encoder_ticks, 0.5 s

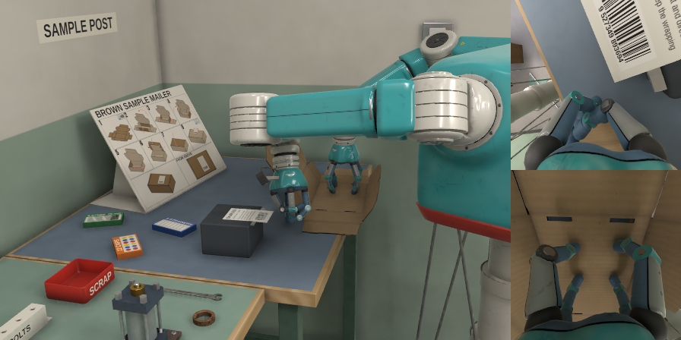R joints 91 30 -108 70 -73 59 64, 527 -133 15, 0 0 -100, -98 20 0, 63, tips 0 -37 123, 40 0 123, 0 39 123, -38 0 123. L joints 78 39 -86 86 -84 93 110, 417 201 39, -32 22 -92, 66 75 -4, 0, tips 0 -25 78, -14 0 92, 0 1 107, -95 0 109. Torso joints 479. Base. Camera -409 1102 554, 69 -66 -30, -70 -71 -4
3082,2385,820,2848,1218,2722,2781,63,0,-37,123,40,0,123,0,39,123,-38,0,123,2930,2496,1066,3030,1094,3106,3300,0,0,-25,78,-14,0,92,0,1,107,-95,0,109,479,0,0,2048

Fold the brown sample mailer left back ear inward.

3066,2383,818,2844,1212,2703,2775,48,0,-37,123,31,0,124,0,33,123,-39,0,124,2955,2400,1061,2839,1080,3140,3019,0,0,-23,85,-18,0,81,0,12,95,-98,0,106,479,0,0,2048
